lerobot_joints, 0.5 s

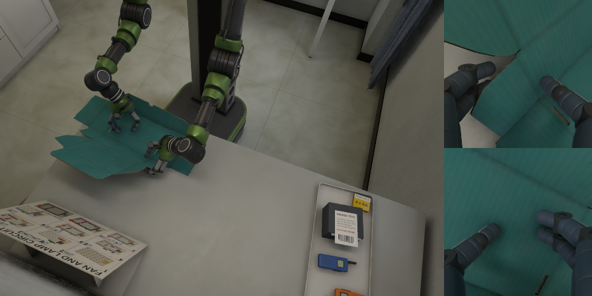R joints -13 13 80 40 -90 64, 561 -27 802, 31 12 -94, 54 -84 7, 40, tips 0 -28 145, 12 28 147, -12 28 147. L joints 11 24 58 55 -99 18, 647 157 825, 48 -50 -72, -71 -71 2, 50, tips 0 34 145, 12 -33 146, -12 -33 146. Torso joints 656. Base. Camera 995 627 1904, -44 -21 -87, -50 87 4
{"right_j1.pos": -13.3, "right_j2.pos": 12.8, "right_j3.pos": 79.6, "right_j4.pos": 39.8, "right_j5.pos": -89.6, "right_j6.pos": 63.8, "right_grip.pos": 31, "right_thumb_x.pos": 0.0, "right_thumb_y.pos": -28.4, "right_thumb_z.pos": 144.8, "right_index_x.pos": 11.5, "right_index_y.pos": 28.1, "right_index_z.pos": 146.9, "right_middle_x.pos": -11.5, "right_middle_y.pos": 28.2, "right_middle_z.pos": 146.5, "left_j1.pos": 10.9, "left_j2.pos": 23.7, "left_j3.pos": 58.1, "left_j4.pos": 54.8, "left_j5.pos": -99.5, "left_j6.pos": 18.3, "left_grip.pos": 40, "left_thumb_x.pos": 0.0, "left_thumb_y.pos": 33.9, "left_thumb_z.pos": 145.2, "left_index_x.pos": 11.5, "left_index_y.pos": -32.8, "left_index_z.pos": 146.2, "left_middle_x.pos": -11.5, "left_middle_y.pos": -33.3, "left_middle_z.pos": 146.2, "t1.pos": 656.4, "forward.pos": 0.0, "left.pos": 0.0, "turn_left.pos": 0.0}

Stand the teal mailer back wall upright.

{"right_j1.pos": -13.5, "right_j2.pos": 12.7, "right_j3.pos": 78.0, "right_j4.pos": 39.1, "right_j5.pos": -88.4, "right_j6.pos": 63.3, "right_grip.pos": 33, "right_thumb_x.pos": 0.0, "right_thumb_y.pos": -31.3, "right_thumb_z.pos": 147.0, "right_index_x.pos": 11.5, "right_index_y.pos": 28.3, "right_index_z.pos": 146.8, "right_middle_x.pos": -11.5, "right_middle_y.pos": 28.2, "right_middle_z.pos": 146.5, "left_j1.pos": 11.2, "left_j2.pos": 23.8, "left_j3.pos": 56.3, "left_j4.pos": 47.6, "left_j5.pos": -104.3, "left_j6.pos": -1.5, "left_grip.pos": 39, "left_thumb_x.pos": 0.0, "left_thumb_y.pos": 34.0, "left_thumb_z.pos": 144.9, "left_index_x.pos": 11.5, "left_index_y.pos": -33.1, "left_index_z.pos": 146.3, "left_middle_x.pos": -11.5, "left_middle_y.pos": -32.4, "left_middle_z.pos": 146.1, "t1.pos": 655.4, "forward.pos": 0.1, "left.pos": -0.1, "turn_left.pos": 0.0}
